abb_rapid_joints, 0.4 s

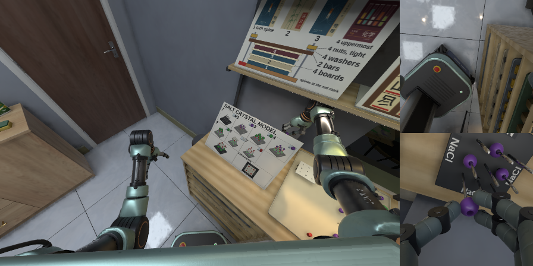R joints 46 33 47 27 -88 -93, 619 -543 909, 18 1 -98, 32 94 6, 12, tips 0 -14 146, 12 15 147, -12 15 146. L joints 13 -5 100 -5 -113 136, 475 213 846, 0 0 -100, 73 -68 0, 126, tips 0 75 145, 12 -74 147, -12 -74 147. Torso joints 741. Base. Camera 132 -5 1499, 65 -3 -76, -4 -100 0
T_ROB_R: MoveAbsJ [46.1,33.3,47.3,26.9,-88.1,-92.8], vmax, fine, tool0;
T_ROB_R: g_MoveTo 11.9;
T_ROB_R: Set_thumb [0.0,-14.1,145.6];
T_ROB_R: Set_index [11.5,14.5,146.6];
T_ROB_R: Set_middle [-11.5,15.4,146.4];
T_ROB_L: MoveAbsJ [12.9,-4.5,100.2,-4.7,-113.0,136.1], vmax, fine, tool0;
T_ROB_L: g_MoveTo 126.1;
T_ROB_L: Set_thumb [0.0,75.1,145.4];
T_ROB_L: Set_index [11.5,-74.1,146.5];
T_ROB_L: Set_middle [-11.5,-74.1,146.5];
Set_torso [740.6];
Set_base [0.0,0.0,0.0];

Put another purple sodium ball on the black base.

T_ROB_R: MoveAbsJ [50.7,29.5,41.0,22.1,-84.8,-92.5], vmax, fine, tool0;
T_ROB_R: g_MoveTo 0.0;
T_ROB_R: Set_thumb [0.0,-10.8,143.8];
T_ROB_R: Set_index [11.5,12.1,145.6];
T_ROB_R: Set_middle [-11.5,12.8,145.6];
T_ROB_L: MoveAbsJ [12.8,-4.5,100.3,-4.7,-113.1,136.1], vmax, fine, tool0;
Set_base [-0.1,-0.1,0.0];
